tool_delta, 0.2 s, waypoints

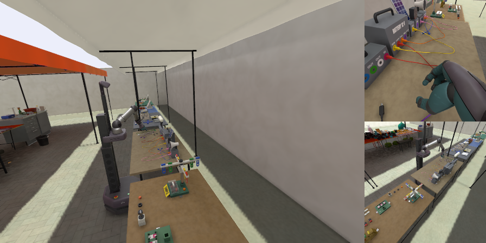R -618 755 2311, 54 83 15, 26 0 -97, 15, tips 15 26 124, 16 69 126, 6 43 74, -10 40 66, -22 39 59. Base. Camera 882, -1 27 96, 100 5 0

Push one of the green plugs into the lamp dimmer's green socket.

R500500500500500500499t500500500i500500500m500500500r500500500l500500500 B507520500
